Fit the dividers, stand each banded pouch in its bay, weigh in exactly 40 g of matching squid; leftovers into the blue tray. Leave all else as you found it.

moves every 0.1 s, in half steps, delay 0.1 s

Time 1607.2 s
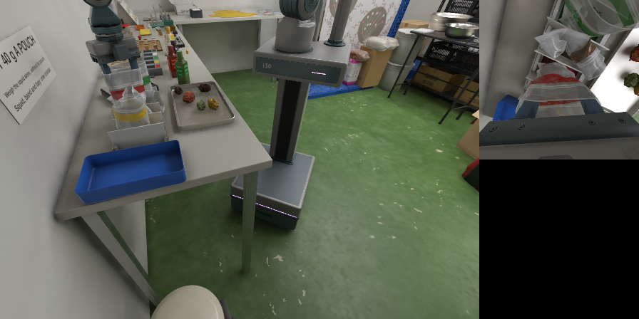C541 R420568403500600501564500577063e487470446

hold
hold
hold
hold
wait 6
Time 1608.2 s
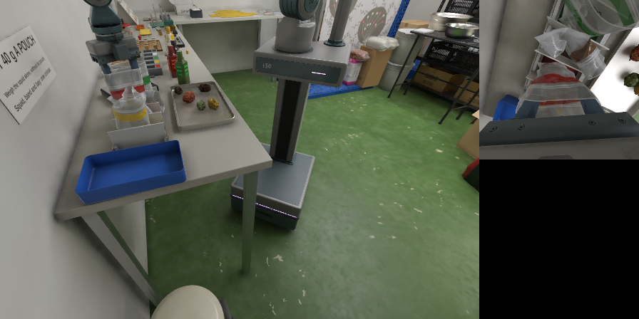C541 R420568403500600501564500577063e487470445

hold
hold
hold
hold
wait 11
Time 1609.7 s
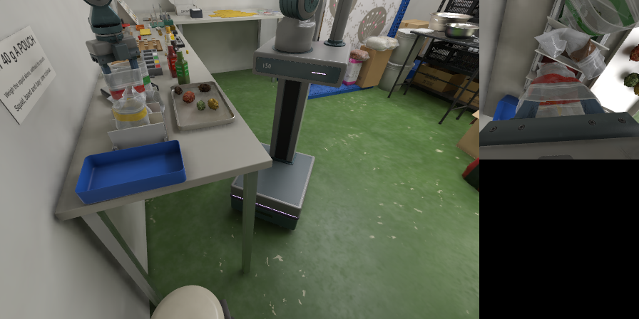C541 R420568403500600501564500577063e487470445

hold
hold
hold
hold
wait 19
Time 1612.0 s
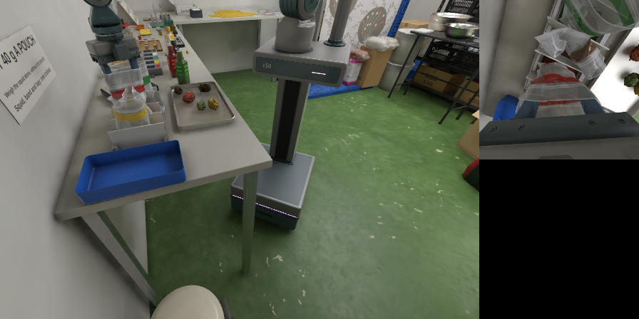C541 R420568403500600501564500577063e487470445

hold
hold
hold
hold
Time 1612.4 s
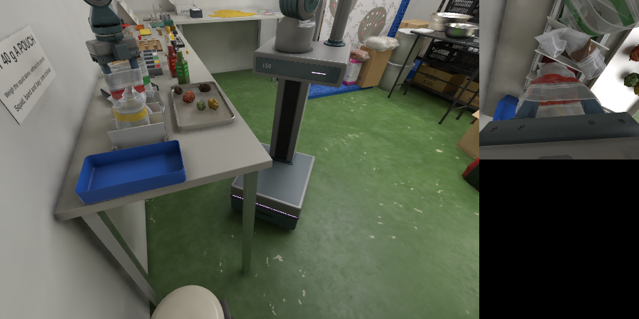C541 R420568403500600501564500577063e487470445

hold
hold
hold
hold
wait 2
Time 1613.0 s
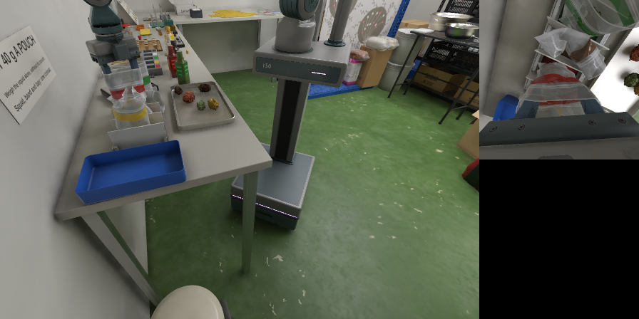C541 R420568403500600501564500577063e487470445

hold
hold
hold
hold
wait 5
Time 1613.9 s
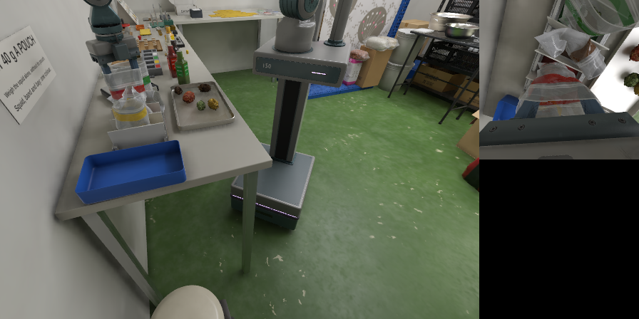C541 R420568403500600501564500577063e487470445

hold
hold
hold
hold
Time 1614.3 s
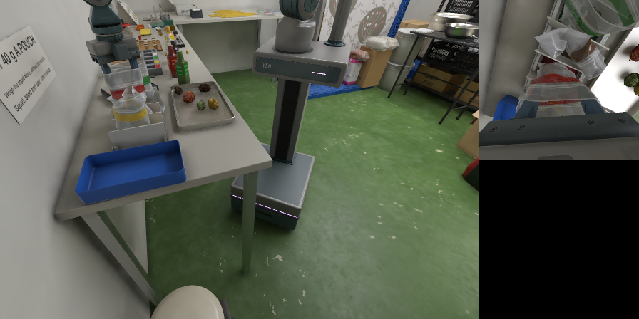C541 R420568403500600501564500577063e487470445

hold
hold
hold
hold
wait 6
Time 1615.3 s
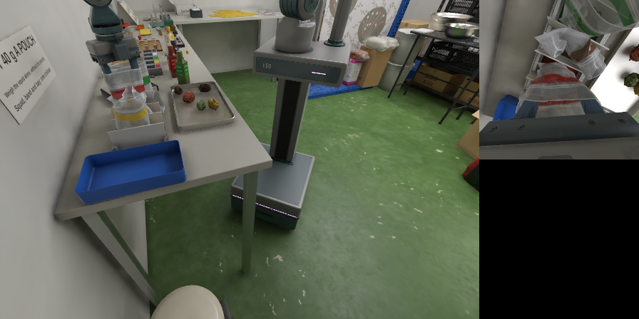C541 R420568403500600501564500577063e487470445

hold
hold
hold
hold
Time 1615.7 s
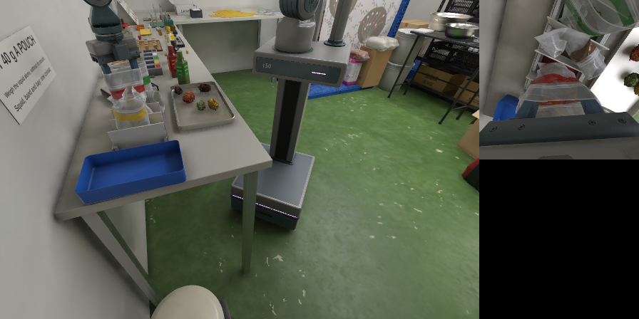C541 R420568403500600501564500577063e487470445

hold
hold
hold
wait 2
R502510499501500493500
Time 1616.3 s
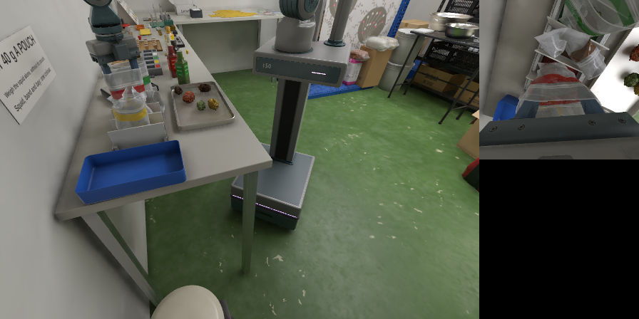C541 R420568403500600501564500577063e487470445

R504520500503500488500
R504526500504500489500
R502522499502500495500
R502520499
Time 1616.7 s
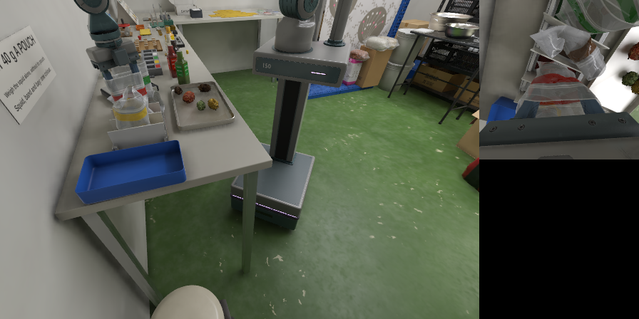C541 R421571403506600503564494577063e485475445

R500518500
R500512500
hold
hold
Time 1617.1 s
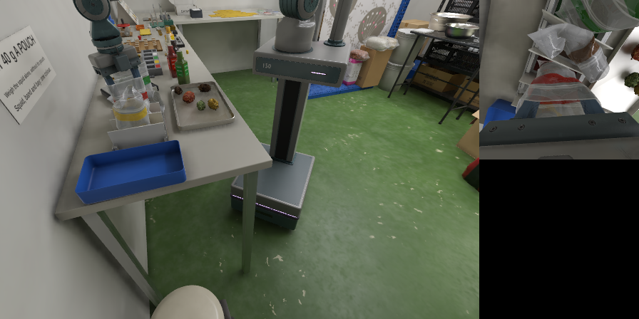C541 R421574403506600503564494577063e483477444

hold
hold
hold
hold
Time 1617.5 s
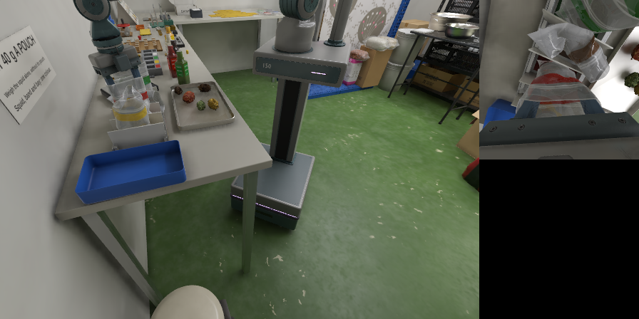C541 R421574403506600503564494577063e483477444

hold
hold
R500500500500500500490
R500500500500500500490
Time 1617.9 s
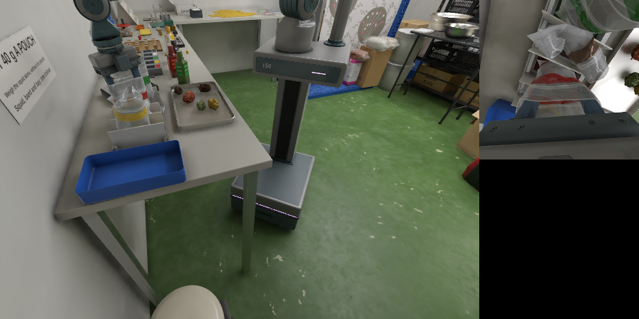C541 R421574403506600503564494577057e483477444

R500500500500500500491
hold
hold
hold
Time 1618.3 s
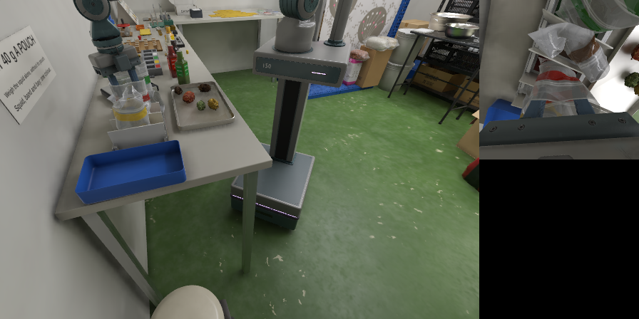C541 R421574403506600503564494577044e483477444

hold
hold
hold
hold
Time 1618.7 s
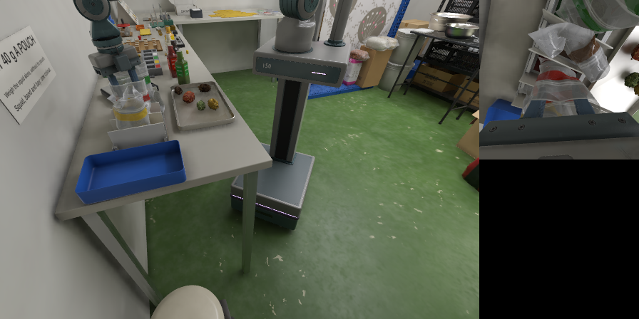C541 R421574403506600503564494577044e483477444

hold
hold
hold
hold
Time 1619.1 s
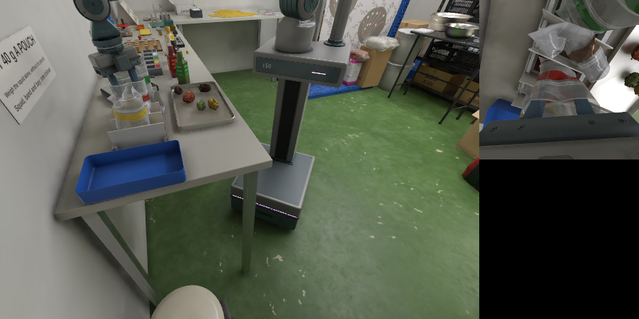C541 R421574403506600503564494577044e483477444

hold
hold
hold
hold
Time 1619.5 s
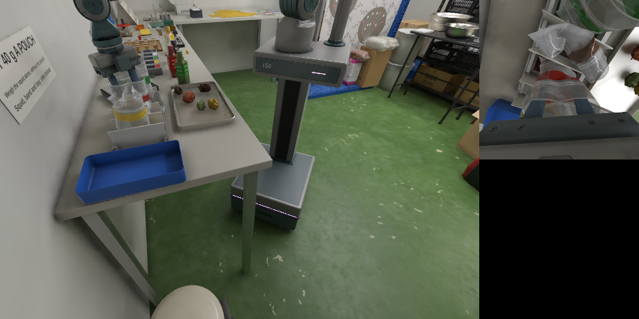C541 R421574403506600503564494577044e483477444

hold
hold
hold
hold
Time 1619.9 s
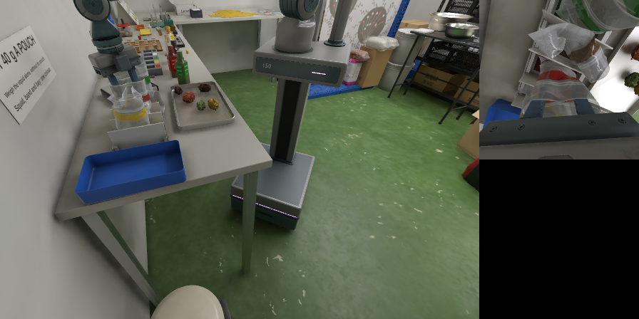C541 R421574403506600503564494577044e483477444

hold
hold
hold
hold
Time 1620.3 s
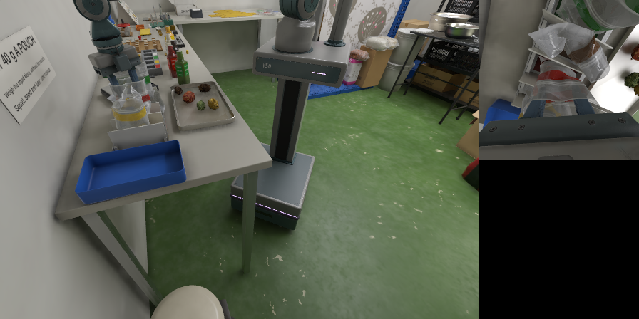C541 R421574403506600503564494577044e483477444

hold
hold
hold
hold
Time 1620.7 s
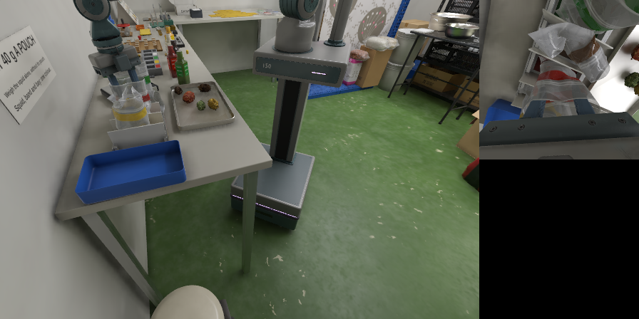C541 R421574403506600503564494577044e483477444

hold
hold
hold
hold
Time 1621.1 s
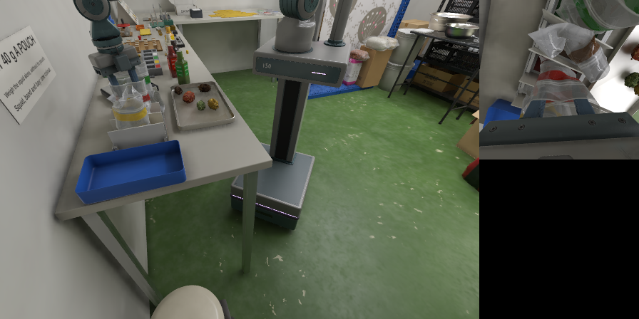C541 R421574403506600503564494577044e483477444

hold
hold
hold
hold
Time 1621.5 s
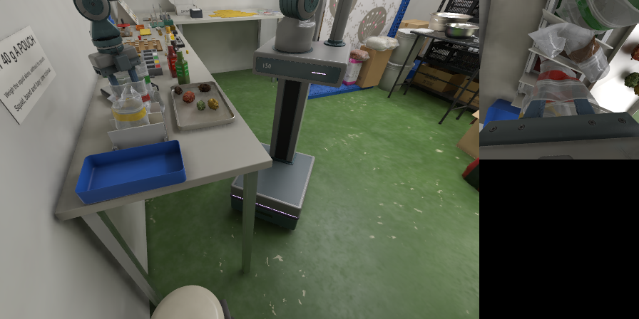C541 R421574403506600503564494577044e483477444

hold
hold
hold
hold
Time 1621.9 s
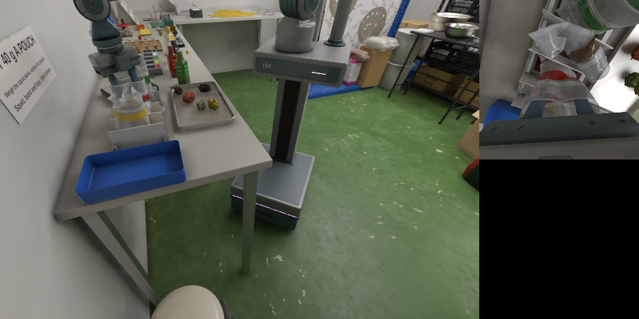C541 R421574403506600503564494577044e483477444

hold
hold
hold
hold
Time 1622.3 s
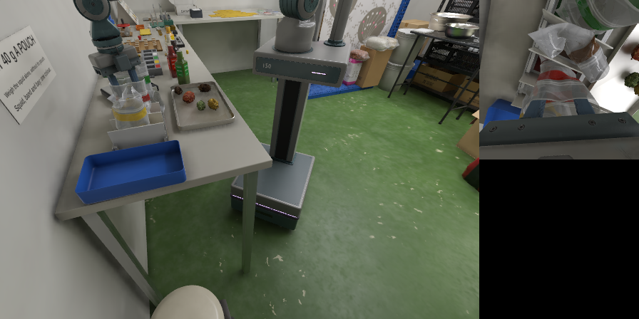C541 R421574403506600503564494577044e483477444

hold
hold
hold
hold
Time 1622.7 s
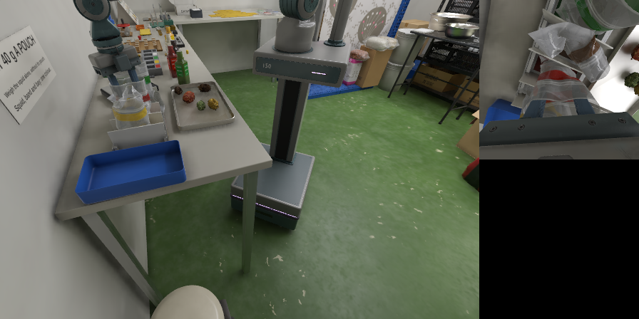C541 R421574403506600503564494577044e483477444

hold
hold
hold
R502500499500500500490
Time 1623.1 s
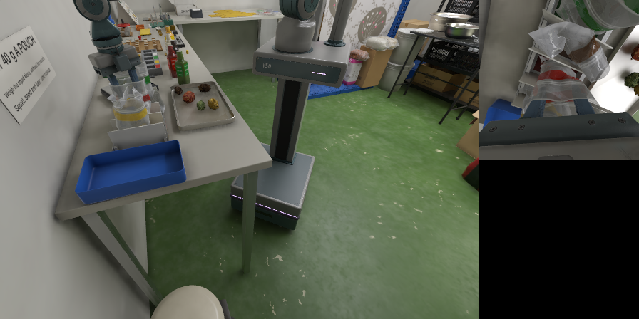C541 R421574403506600503564494577044e483477444

R502500499500500500490
R500500500500500500490
R500500500500500500490
R500500500500500500490
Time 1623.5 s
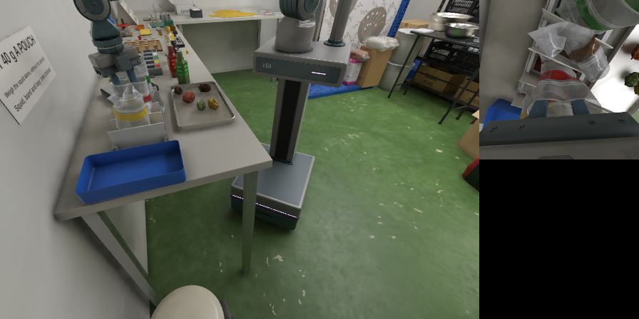C541 R421574403506600503564494577024e484477444

R500500500500500500490
R500500500500500500490
hold
hold
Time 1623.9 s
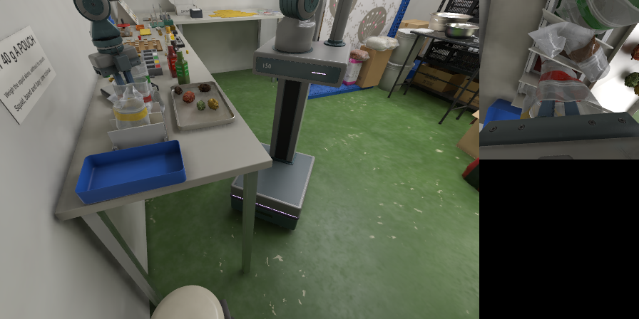C541 R421574403506600503564494577014e483477444

hold
hold
R500500500500500500503
hold
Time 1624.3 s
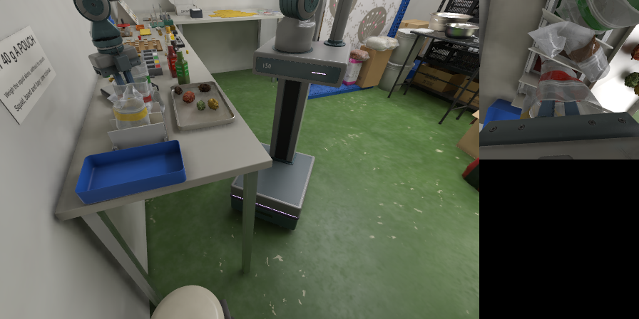C541 R421574403506600503564494577014e483477444

hold
hold
hold
hold
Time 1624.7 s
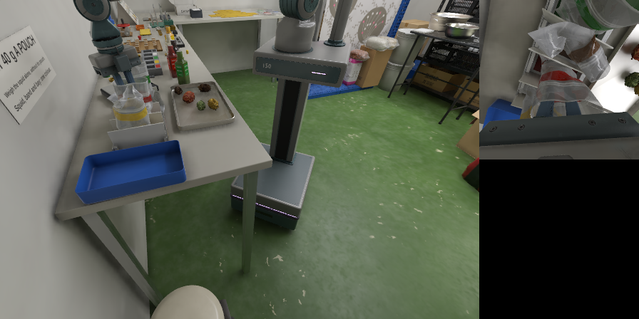C541 R421574403506600503564494577017e483477444

hold
hold
hold
hold
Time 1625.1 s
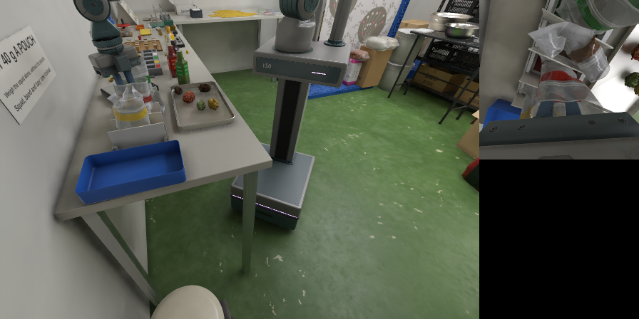C541 R421574403506600503564494577017e483477444

hold
hold
hold
hold
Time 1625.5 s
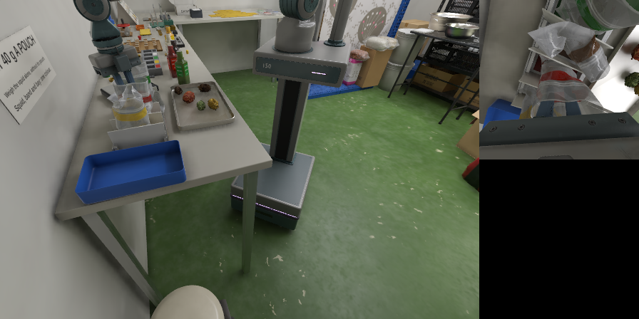C541 R421574403506600503564494577017e483477444

hold
hold
hold
hold
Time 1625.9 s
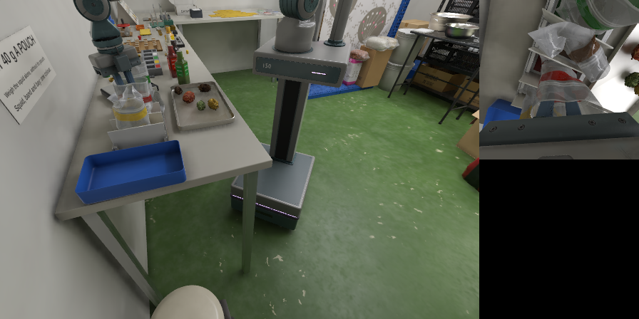C541 R421574403506600503564494577017e483477444

hold
hold
hold
hold
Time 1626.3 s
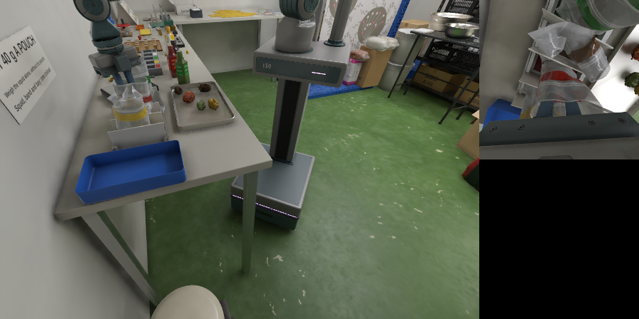C541 R421574403506600503564494577017e483477444

hold
hold
hold
hold
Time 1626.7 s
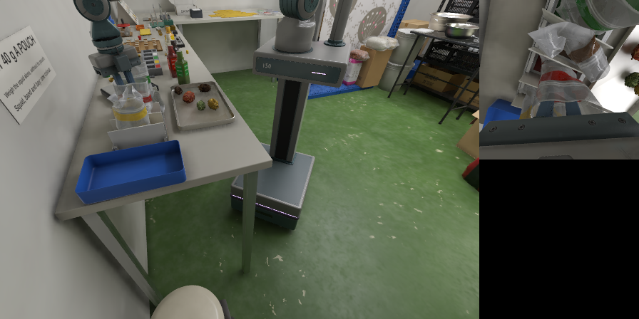C541 R421574403506600503564494577017e483477444

hold
hold
hold
hold
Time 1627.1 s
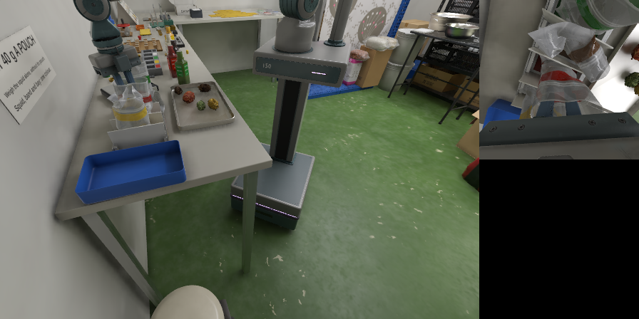C541 R421574403506600503564494577017e483477444

hold
hold
hold
hold
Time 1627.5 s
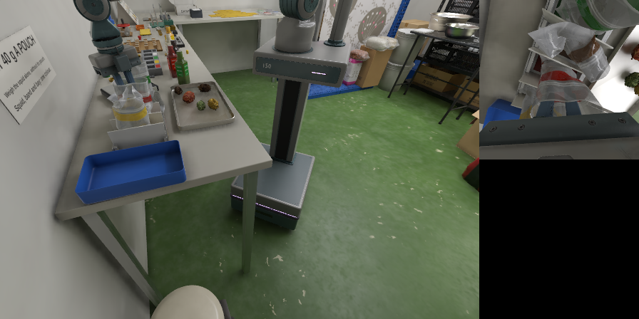C541 R421574403506600503564494577017e483477444

hold
hold
hold
hold
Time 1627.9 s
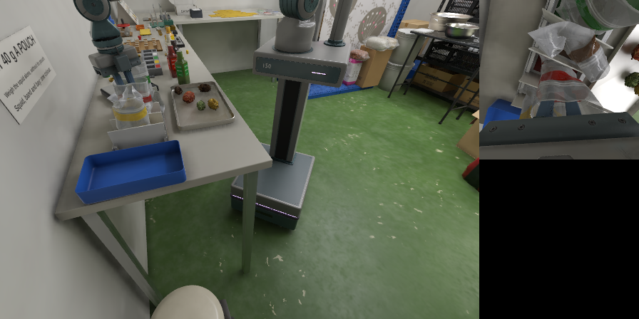C541 R421574403506600503564494577017e483477444

hold
hold
hold
hold
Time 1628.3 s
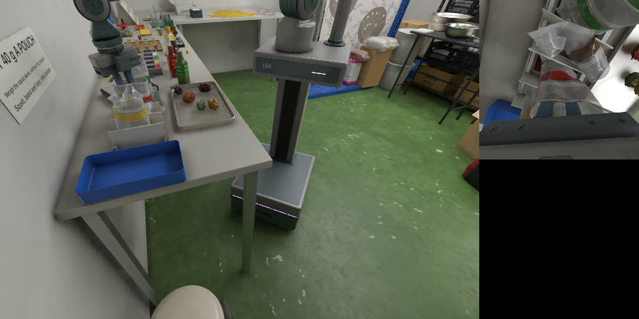C541 R421574403506600503564494577017e483477444

hold
hold
hold
hold
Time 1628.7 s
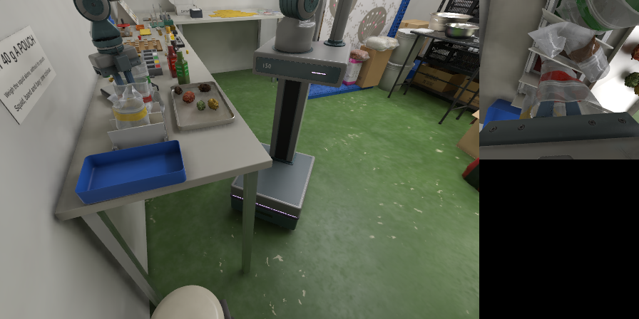C541 R421574403506600503564494577017e483477444

hold
hold
hold
hold
